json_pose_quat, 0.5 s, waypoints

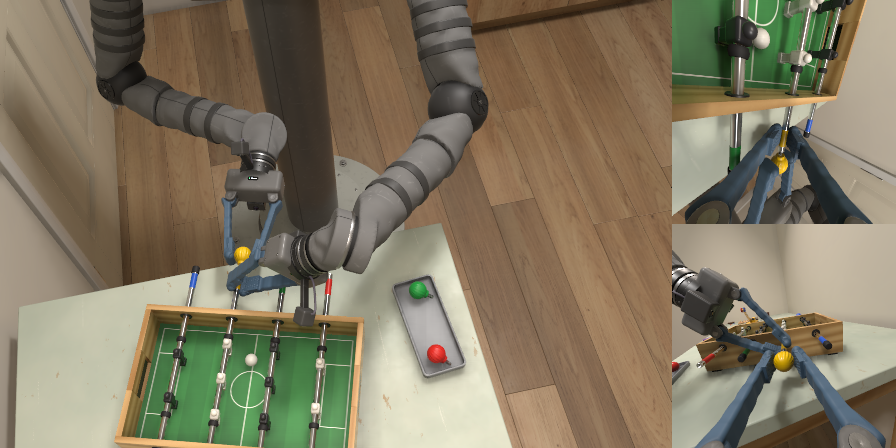R 541 -33 61, 100 -6 0, -6 -100 0, 26. L 594 -31 66, -5 -74 -67, -4 -67 74, 9. Camera 1111 200 1143, -50 -6 -86, -3 100 -5
{"right": {"position": [0.541, -0.033, 0.061], "rotation": [0.022, 0.707, -0.019, 0.706], "gripper": 0.026}, "left": {"position": [0.594, -0.031, 0.066], "rotation": [0.407, 0.913, -0.029, -0.016], "gripper": 0.009}}

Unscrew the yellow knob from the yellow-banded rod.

{"right": {"position": [0.541, -0.033, 0.062], "rotation": [0.390, 0.614, 0.354, 0.588], "gripper": 0.000}, "left": {"position": [0.595, -0.032, 0.065], "rotation": [0.407, 0.913, -0.030, -0.013], "gripper": 0.000}}
